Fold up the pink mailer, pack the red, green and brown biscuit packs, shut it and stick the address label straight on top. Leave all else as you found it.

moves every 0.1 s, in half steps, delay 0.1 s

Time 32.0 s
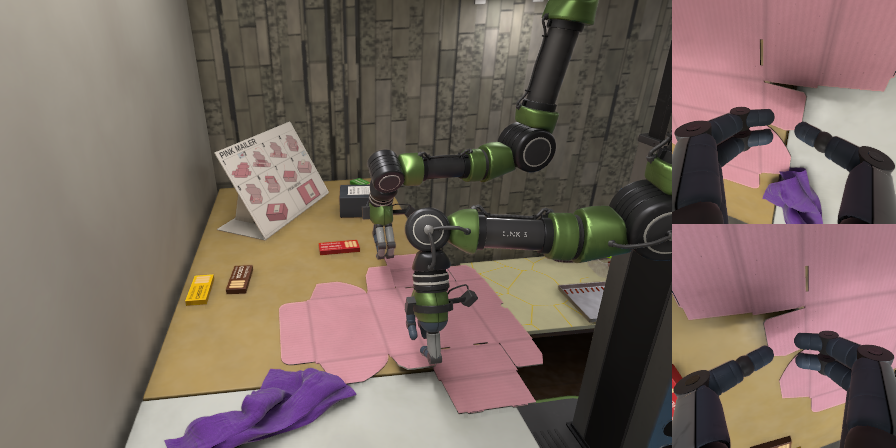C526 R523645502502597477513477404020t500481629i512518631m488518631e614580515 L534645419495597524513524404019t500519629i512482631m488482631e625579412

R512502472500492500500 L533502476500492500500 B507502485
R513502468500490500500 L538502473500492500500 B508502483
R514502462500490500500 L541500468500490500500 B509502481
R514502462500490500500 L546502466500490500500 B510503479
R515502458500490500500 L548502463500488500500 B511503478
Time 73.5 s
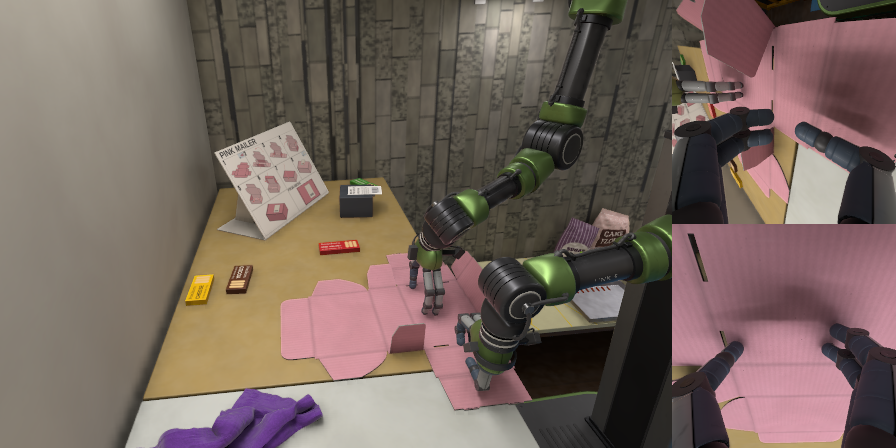C526 R544657476491600497522499402091t500445645i512557646m488550647e624578507 L555649418489571570505570429020t500520629i512482631m488482631e646580409

Rt500514501i500473501
Rt500514501i500473501
Rt500514501i500473500
Ri500473500 Lt500501500i500498500m500498500
Rt500513501i500474500 L513502488500494500500t500510500i500490500m500490500
Ri500476500 L529502475500488500500
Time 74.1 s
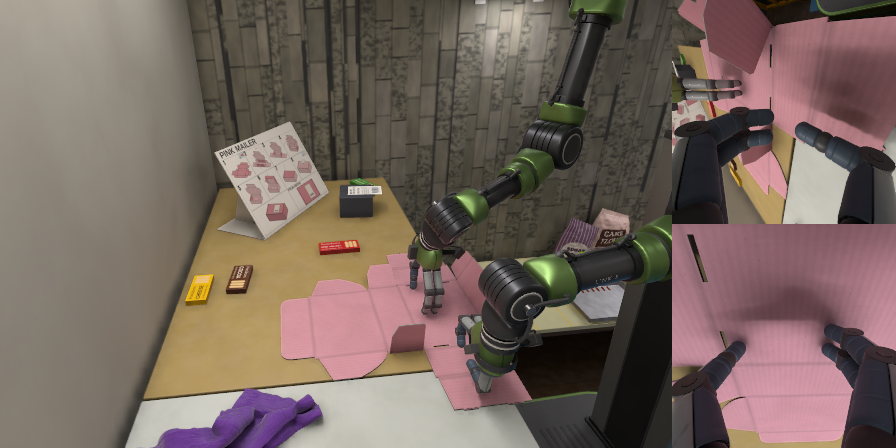C526 R544657476491600497521499402085t500448645i512550646m488550647e624578507 L555649417490571569505570429021t500520629i512482631m488482631e645580409

L549502461500482500500
L561504453500478500500
Ri500477500 L566504448500474500500
L566504446500472498500
Ri500478500 L564510448500474498500
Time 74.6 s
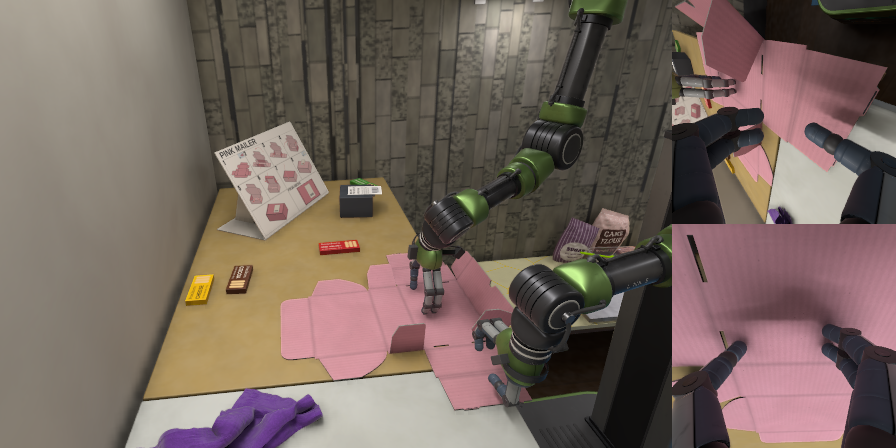C526 R544657476491600497521499402083t500449646i512549646m488550647e624578507 L563649410481571568514570430040t500529629i512472631m488472631e655581411

L561520451500476500500
Ri500479500 L549540461500484500500
L536562475
Rt500511501 L522570494
Ri500480501 L511566515
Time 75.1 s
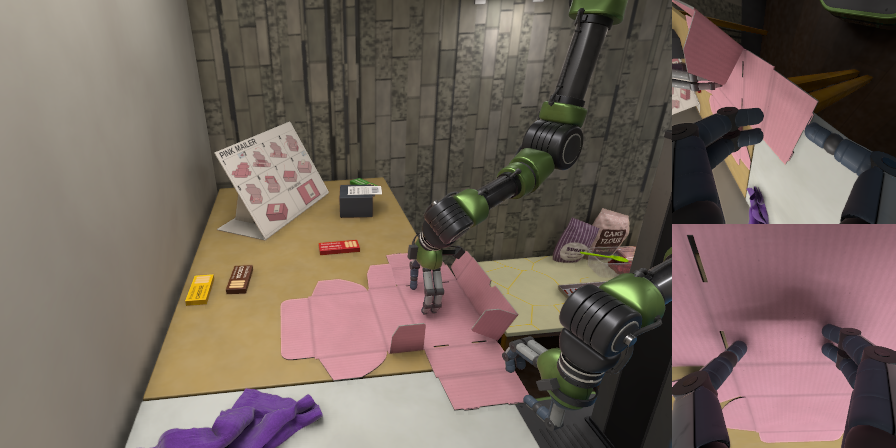C526 R544657476491600497521499402083t500449646i512549647m488550647e624578507 L574654401472571564524570433040t500530629i512472631m488472631e663581414

L502548531
L498528542
Rt500510500 L495502536
Ri500481500 L497482524
Rt500509500 L498466512
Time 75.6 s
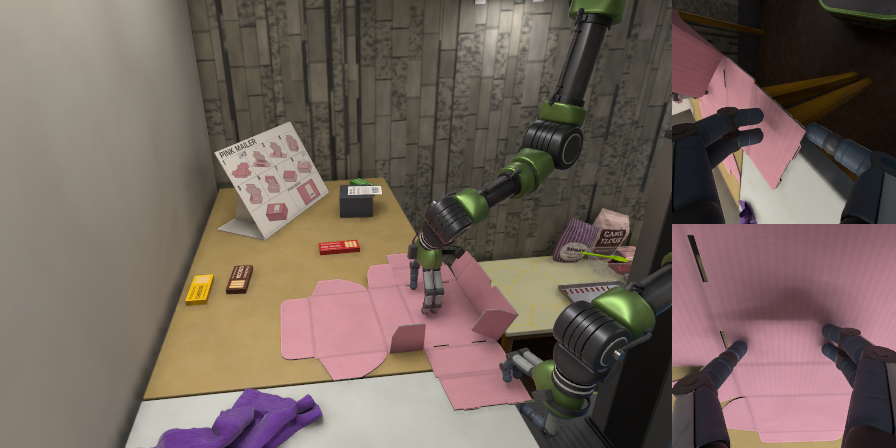C526 R544657476491600497521498402083t500450646i512549647m488550647e624578507 L575662406472571564524570433040t500530629i512472631m488472631e664581414

L494458507500502500500
Ri500482501 L486448507496508499500
Rt500508501 L473438511492514498500
Rt500507501 L459428520488520500500t500499500
Ri500483501 L449420532485526501500
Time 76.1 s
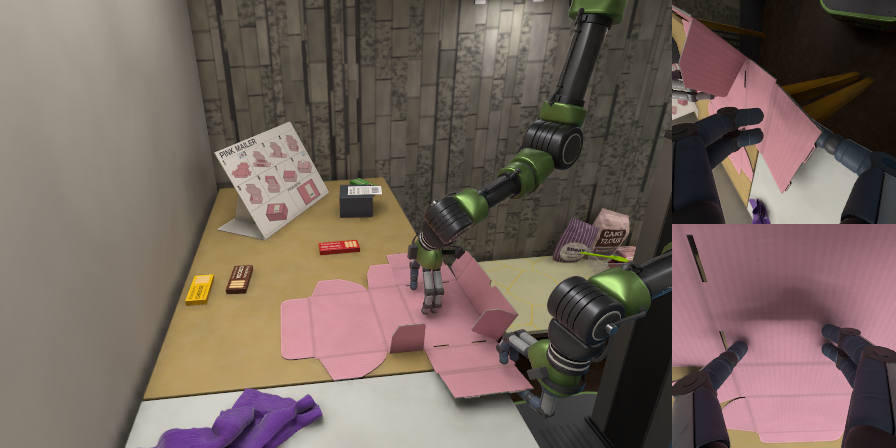C526 R544657476492600496521498402082t500450645i512549647m488550647e624578507 L574654408473572564523569431040t500530629i512472631m488472631e665581414

L442418543483530505500
Rt500506501i500484501 L440420555482530507500
L450426567482524509500
Ri500485501 L466434577484514509500
L480444586489506512500t500498500
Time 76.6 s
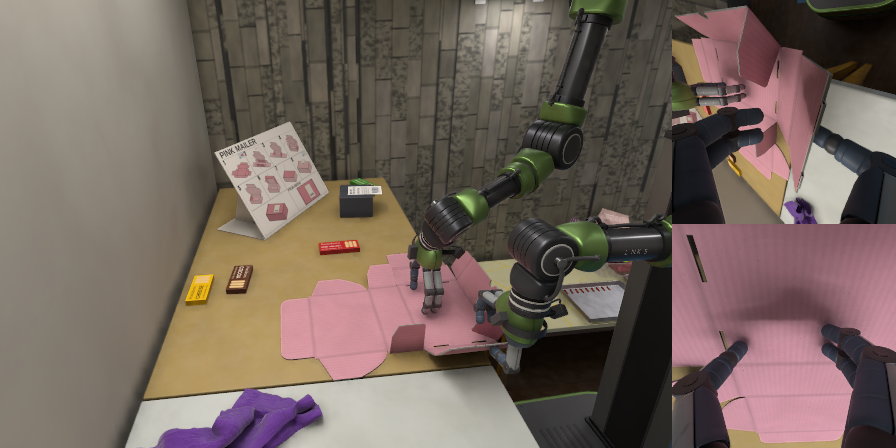C526 R544657476492600496521498402082t500450646i512549647m488550647e624578507 L562637418483580558507560420040t500530630i512472631m488472631e659581412

Rt500505501i500486501 L489456594493502513500
L491470596498500512500
L491484596500500512500
Rt500504501i500487501 L491498584500500510500
L493508564500500508500
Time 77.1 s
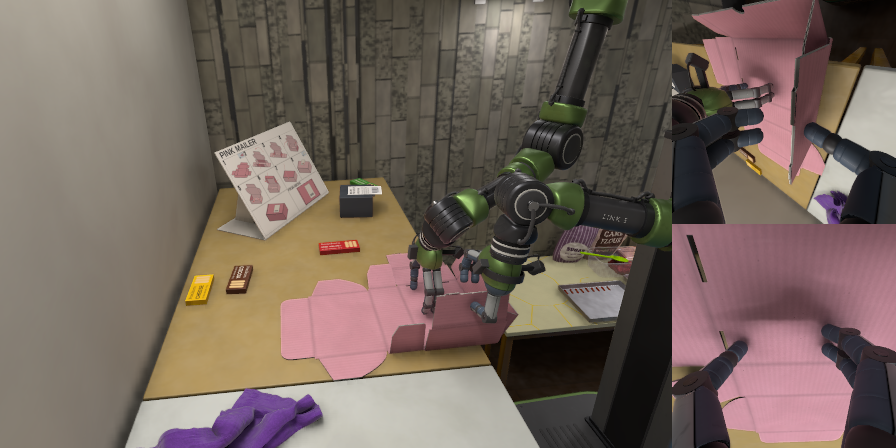C526 R544657476491600497521498402082t500450646i512549647m488550647e624578507 L559627436478582553500555416039t500528630i512472631m488472631e660581413

L500500522502500502500
Rt500503501i500488501 L504482472503500496500
Rt500503500 L510468412502500490500t500501499
Ri500489500 L516464362503500486500
R505516505502504500500t500502500 L515468378
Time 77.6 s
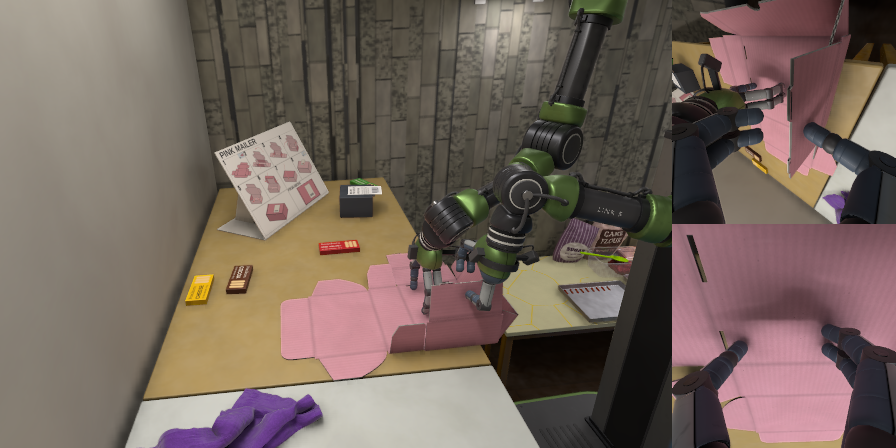C526 R544657476491600497521499402082t500450646i512549647m488550647e624578507 L558626441476581554499555416039t500528630i512472631m488472631e660581413

R501500504504510501500i500490501 L509476435
R497482505502514500500 L503482495500500500500
R491466504502518500500t500501501i500491501 L499484526t500500501
R492464500t500498500i500499500 L500488531
Rt500497500i500508500 L502494519500500502500
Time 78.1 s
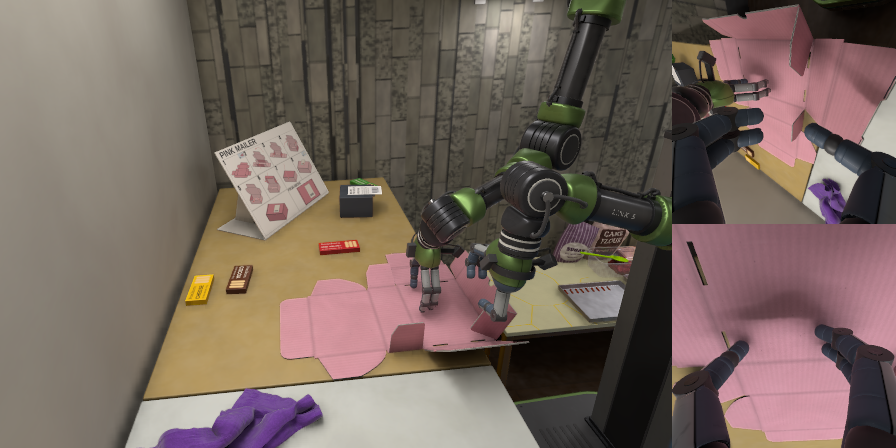C526 R543655477492600498515499401077t500452646i512541647m488550647e623578507 L559620427480582554502556417040t500529629i512472631m488472631e659582413

R502490498i500510499
hold
hold
hold
hold
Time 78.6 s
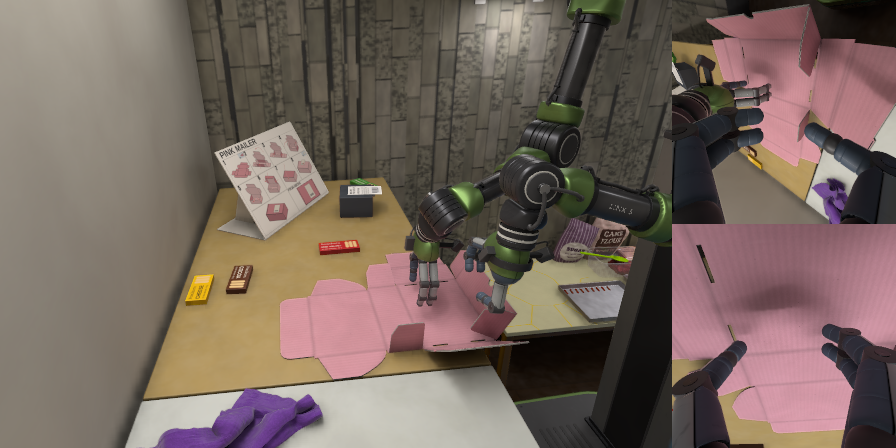C526 R542652477492600498512499401084t500449646i512549647m488550647e623577507 L559619429480582554501556417040t500529630i512472631m488472631e659581413

hold
L505502497
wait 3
R505490515t500505500i500494500m500494500 L501504506495504503500t500506502i500494502m500494502
R509480535t500511493i500488492m500488492 L499506516491506504500t500514513i500486513m500486513
R513468558t500511492i500488491m500488491 L494510527484510507500t500519515i500478515m500478515
R516460573t500513485i500486485m500487485 L493514535480514508500t500522512i500476512m500476512
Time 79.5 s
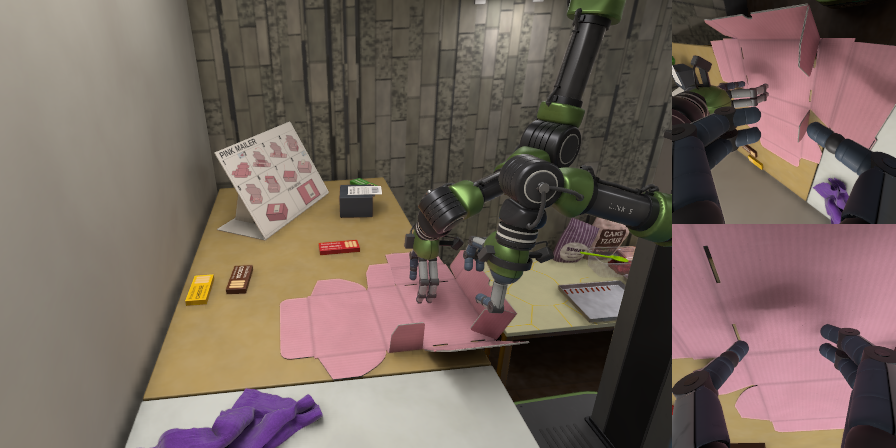C526 R543650479492600498512499401074t500454645i512544645m488544645e624578508 L559619430480582553500554416051t500535634i512466635m488467635e659581413

R518456583t500512489i500489490m500489490 L492514541478516510500t500526505i500475505m500474505
R523454588502498500500t500511492i500489494m500489494 L491516543478516510500i500482501
R529460588502492502500t500510497i500490498m500490498 L491514543478516510500t500513500m500489500
R537466587502486502500t500509499m500492499 L492516541478516510500
R546474587502480502500t500506499i500494499m500494499 L492516541476516509500
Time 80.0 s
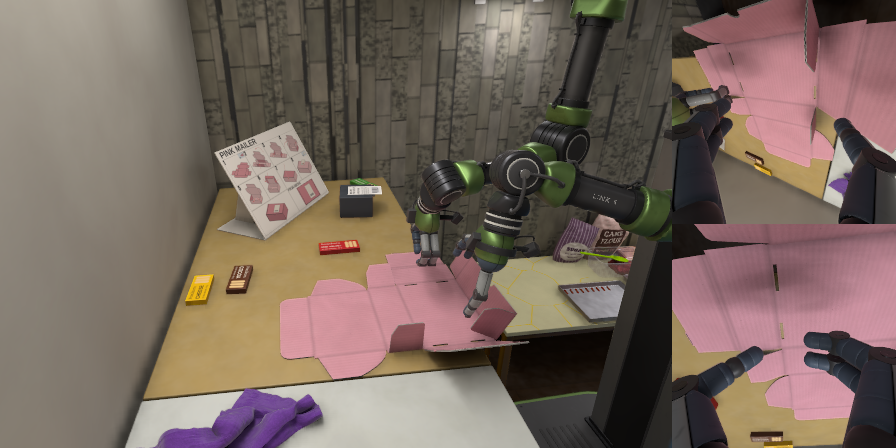C526 R546642493491600498513499401040t500471630i512527631m488527631e634581516 L557621437480588543489542410114t500566646i512435647m488434647e658581413

R554480586502476502500t500505500i500495500m500495500 L491516543476516509500
R561484584502472502500t500502499i500498499m500498499 L491516543478516510500
R565490581501468504500t500508496i500494498m500494498 L491514543477516512500
R572496570501462504500t500502499i500498499m500498499 L491514543477516512500
R580504559501458506500t500506497i500495498m500495498 L493516544478516510500
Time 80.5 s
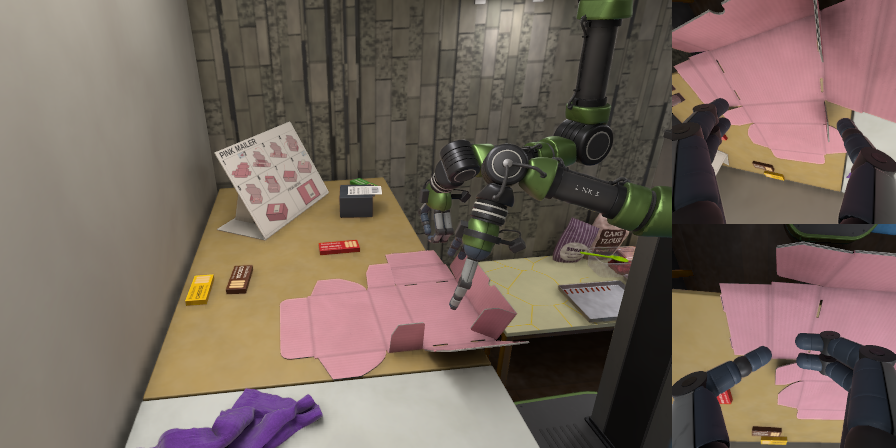C526 R556637513490599497530500405021t500480628i512519630m488519630e652581524 L555625447478593530475524406120t500569646i512433647m488432647e655581415

R585512542501454506500t500498502i500501501m500501501 L493520544478516510500
R586518528501450506500 L492526541478514510500
R586524518501450506500 L493536535480512508500
R582530509501448506500 L494546527484510507500
R568546497501450506500 L496554518491508504500
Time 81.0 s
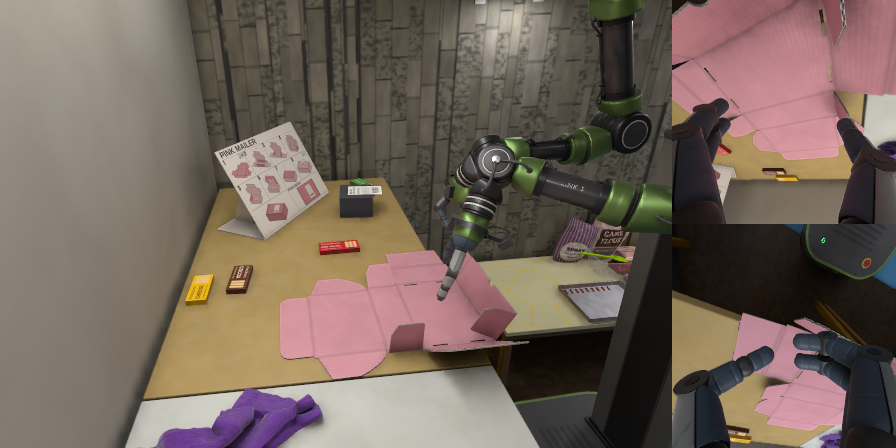C526 R572639522488599493559501419019t500481629i512517630m488517630e677576529 L553629455474595517464507407120t500569646i512433647m488432647e652581418

R552560484501452506500 L500558510493506503500
R533566476501458504500 L501560504
R520562473499466504500 L502560500
R510544480500478502500 L502562498
L504562499
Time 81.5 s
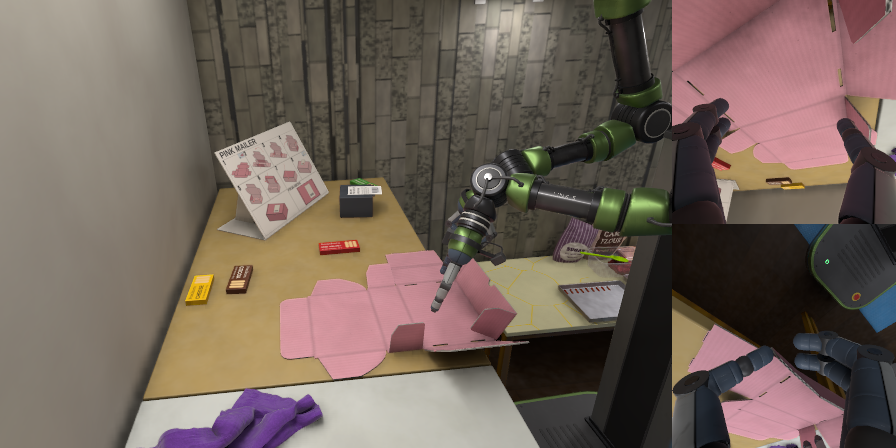C526 R582650520488599490581504442020t500481629i512518630m488518630e688571530 L552640458472595513461501408120t500569646i512433647m488432647e650580420

R504510493 L504560499
L504558499
L504552499
L502546498
L502538498
